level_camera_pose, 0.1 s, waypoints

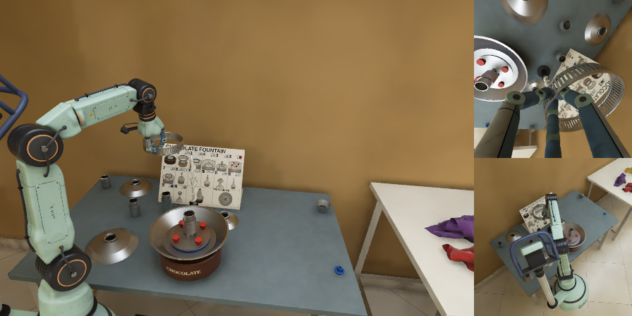R -297 512 1022, 4 97 26, 15 -26 95, 0, tips 0 -11 145, 5 3 145, -4 2 146. Base. Camera 913, 2 47 88, 100 -4 0
R426628505504597526515474595000t500500500i500500500m500500500 B500500500

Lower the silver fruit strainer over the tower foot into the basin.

R449631478505597525514474596029t500523486i471483473m529483473
